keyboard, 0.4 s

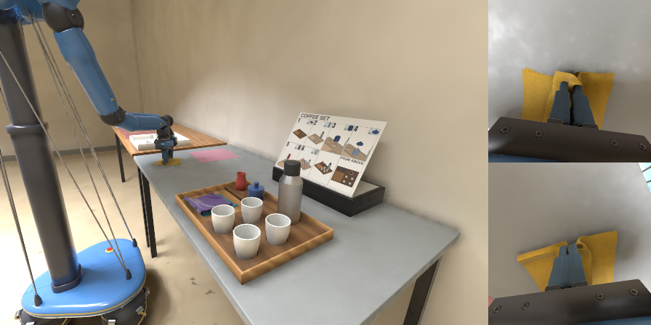R -460 406 1318, 0 100 0, -100 0 -8, 2. L -465 407 1421, 1 100 0, 100 -1 8, 8. Base. Camera 1233, 1 30 96, 100 -2 0

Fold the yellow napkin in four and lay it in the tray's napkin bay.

R> r16 x1 L> a1 r17 z14
